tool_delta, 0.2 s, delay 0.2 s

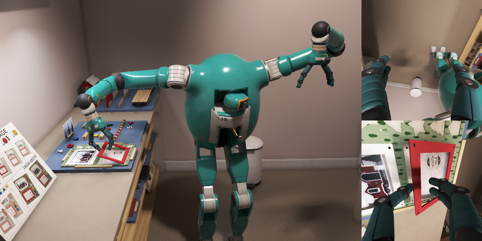R -379 673 1450, 28 96 -4, 96 -28 0, 30, tips 0 -25 146, 12 22 146, -12 23 147. L 587 410 1490, 0 100 0, -99 0 -13, 126, tips 0 75 145, 12 -74 147, -12 -74 147. Base. Camera 745, -1 35 93, 100 3 0

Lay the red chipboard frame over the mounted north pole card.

R500491521501501500499i500500501m500500500 L500500500 B500500500
